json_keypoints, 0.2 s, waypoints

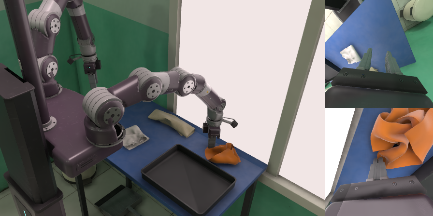R 566 -278 13, -4 -3 -100, -74 -67 5, 2. L 350 281 196, 1 -9 -100, 70 72 -6, 39. Base. Camera -444 -913 1041, 60 56 -58, 69 -72 1
{"right": {"points": [570.6, -274.0, 133.3, 574.4, -270.7, 12.9, 558.2, -285.5, 14.0]}, "left": {"points": [349.6, 291.8, 315.1, 371.0, 302.5, 193.8, 329.7, 259.9, 197.3]}, "base": [0.0, 0.0, 0.000]}

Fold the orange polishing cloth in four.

{"right": {"points": [566.6, -276.1, 130.4, 571.8, -271.9, 9.9, 553.4, -288.5, 11.1]}, "left": {"points": [349.4, 291.3, 315.0, 370.9, 302.3, 193.8, 329.9, 259.4, 197.2]}, "base": [0.1, -0.3, 0.000]}
